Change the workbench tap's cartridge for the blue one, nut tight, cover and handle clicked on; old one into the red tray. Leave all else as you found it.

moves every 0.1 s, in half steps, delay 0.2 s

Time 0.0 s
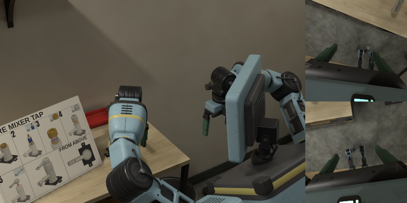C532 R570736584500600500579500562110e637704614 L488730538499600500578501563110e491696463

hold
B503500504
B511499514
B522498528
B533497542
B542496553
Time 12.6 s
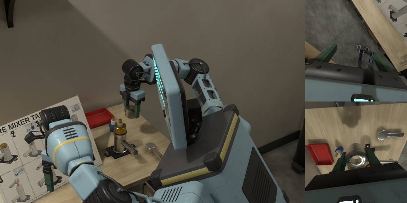C532 R488763645500600500561500421056e557722673 L437730503499600500533500594110e478696441

R508590513500562500500
R503586506500528500500
R500568500
R500546500
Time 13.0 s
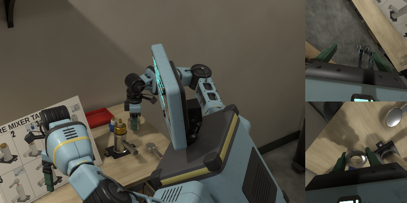C532 R490780649500600500509500400056e562731677 L437730503499600500533500594110e478696441

R502524500
R500508500500500502520
hold
R500500500
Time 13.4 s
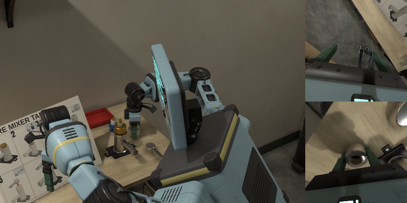C532 R491791649500600500506500400056e562735677 L437730503499600500533501594110e478696441

hold
hold
R500500500
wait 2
R500474500
R500446500500502500500
R498420496500512500500
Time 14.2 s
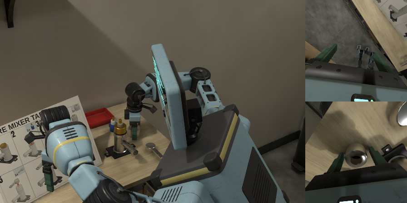C532 R490791649500600500505500400076e562735677 L437730503499600500533501594110e478696441

R495404492500528500500
R490400481500558500500e480456486
R485406470500584498492e474446481
R479412452500594498500e459442472
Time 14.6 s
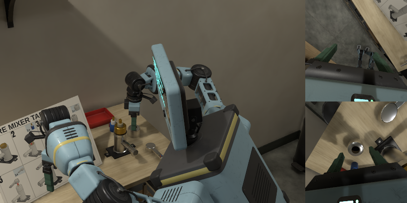C532 R490775648499600500495500400076e561730676 L437730503499600500533501594110e478696441

R473422441500596500500e454442467
R468434431500596500500e451442461
R466442425500596500500e449446457
R466452425500590500500e443464458
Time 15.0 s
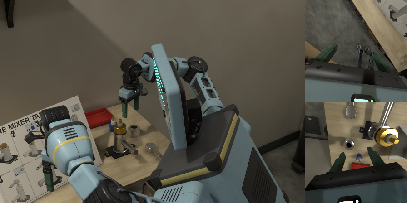C532 R487757640500600500441500419068e553718671 L437730503499600500533501594110e478696441

R468468431500580500500e442488466
R476504450500572500500e460502480
R487540469500566500500
R494568487500566500500
